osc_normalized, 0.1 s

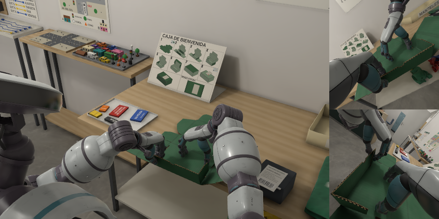R 807 -45 32, 2 -1 -100, -1 100 -1, 85, tips 22 5 153, 30 110 155, 6 111 154. L 696 64 43, 18 0 -98, -98 -3 -18, 2, tips 23 -49 151, 30 -73 154, 6 -70 153. Base. Camera -97 -578 898, 68 51 -52, 60 -80 -1

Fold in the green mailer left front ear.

[0.000, 0.000, -0.030, -0.002, 0.004, -0.006, -0.42, 0.000, 0.000, 0.000, 0.000, 0.000, 0.000, 0.000, 0.000, 0.000, 0.000, 0.002, 0.002, 0.002, -0.004, -0.005, 1.00, 0.000, 0.000, 0.000, 0.000, 0.000, 0.000, 0.000, 0.000, 0.000, 0.000, 0.000, 0.000]
